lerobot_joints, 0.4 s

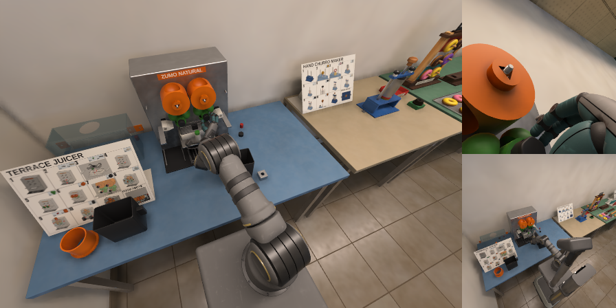R joints -11 65 -2 85 40 -87 42, 677 -1 241, 100 0 1, 0 -82 58, 38, tips 13 14 105, 18 65 105, 4 65 106. Torso joints 578. Base. Camera 12 132 786, 60 -23 -77, -36 -93 0
{"j1.pos": -11.4, "j2.pos": 64.9, "j3.pos": -1.6, "j4.pos": 84.8, "j5.pos": 39.7, "j6.pos": -86.6, "j7.pos": 41.8, "grip.pos": 47, "thumb_x.pos": 13.1, "thumb_y.pos": 14.3, "thumb_z.pos": 104.5, "index_x.pos": 18.0, "index_y.pos": 64.8, "index_z.pos": 105.1, "middle_x.pos": 3.7, "middle_y.pos": 64.6, "middle_z.pos": 105.6, "t1.pos": 578.4, "forward.pos": 0.0, "left.pos": 0.0, "turn_left.pos": 0.0}

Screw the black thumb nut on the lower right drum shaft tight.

{"j1.pos": -11.4, "j2.pos": 65.1, "j3.pos": -1.7, "j4.pos": 84.8, "j5.pos": 39.7, "j6.pos": -86.7, "j7.pos": 41.9, "grip.pos": 35, "thumb_x.pos": 13.1, "thumb_y.pos": 19.3, "thumb_z.pos": 104.5, "index_x.pos": 18.0, "index_y.pos": 59.7, "index_z.pos": 105.1, "middle_x.pos": 3.7, "middle_y.pos": 58.6, "middle_z.pos": 105.6, "t1.pos": 578.4, "forward.pos": 0.0, "left.pos": 0.0, "turn_left.pos": 0.0}
